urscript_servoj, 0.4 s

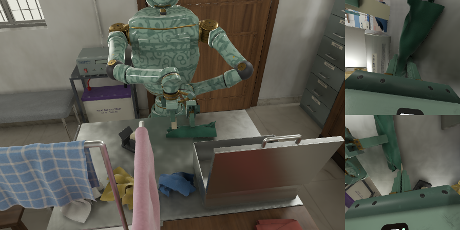R joints 86 2 -76 68 115 -119 15, 530 28 124, -3 2 -100, 100 0 -3, 2. L joints 78 31 -120 121 28 -111 62, 482 123 32, 89 1 -46, -46 1 -89, 25. Torso joints 291. Base. Camera 1381 25 769, -81 0 -59, 3 100 -3
servoj([1.5045, 0.0262, -1.3311, 1.1867, 2.0143, -2.0840, 0.2554]) # right
rq_move(251) # right
servoj([1.3673, 0.5345, -2.0955, 2.1118, 0.4810, -1.9403, 1.0735]) # left
rq_move(197) # left
set_torso([0.291])
set_base([0.000, 0.000, 0.0000])

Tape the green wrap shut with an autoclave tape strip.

servoj([1.4999, 0.0132, -1.3256, 1.1805, 2.0333, -2.0781, 0.2610]) # right
rq_move(255) # right
servoj([1.3672, 0.5344, -2.0953, 2.1122, 0.4812, -1.9412, 1.0732]) # left
rq_move(210) # left
